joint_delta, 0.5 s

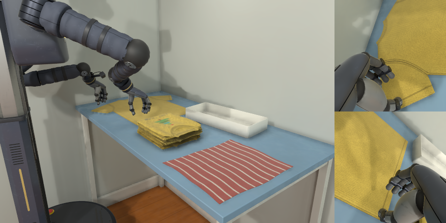R joints 65 24 -112 112 -164 72 -83, 421 -11 61, 1 0 -100, 97 25 1, 38, tips 15 20 124, 21 73 125, 4 73 125, -12 74 122, -28 77 110. L joints -38 -5 -4 136 -35 -74 52, 270 267 58, 0 0 -100, -64 -77 0, 38, tips 15 -20 124, 21 -73 125, 4 -73 125, -12 -74 122, -28 -77 110. Torso joints 802. Base. Camera 157 -1197 442, 31 90 -30, 94 -33 -2

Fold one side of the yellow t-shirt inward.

R505496490496500495509499t500501500i500501501m500501500r500500500l500499500 L501507495499499494508499t500499500i500499501m499500500r500500500l500501500
